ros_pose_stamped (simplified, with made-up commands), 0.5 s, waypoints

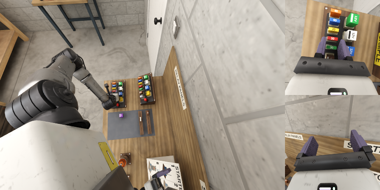R 196 -156 393, 92 -11 38, -19 -97 17, 94. L 191 461 63, 34 62 -71, 88 -48 0, 35. Base. Head 56 69. Camera 191 46 907, 20 30 -93, 83 -56 0
right_pose: {position: {x: 0.1962, y: -0.1562, z: 0.3930}, orientation: {x: 0.558, y: 0.016, z: 0.820, w: 0.125}}
right_gripper: {position: 0.0940}
left_pose: {position: {x: 0.1906, y: 0.4608, z: 0.0634}, orientation: {x: -0.794, y: -0.471, z: -0.331, w: 0.194}}
left_gripper: {position: 0.0350}
base: {forward: 0.0000, left: 0.0000, turn_left: 0.000}
head: {pan: 0.982, tilt: 1.200}

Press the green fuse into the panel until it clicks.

right_pose: {position: {x: 0.1962, y: -0.1562, z: 0.3929}, orientation: {x: 0.558, y: 0.016, z: 0.820, w: 0.125}}
left_pose: {position: {x: 0.1862, y: 0.4604, z: 0.1132}, orientation: {x: -0.794, y: -0.471, z: -0.331, w: 0.194}}
left_gripper: {position: 0.0500}
head: {pan: 0.980, tilt: 1.200}
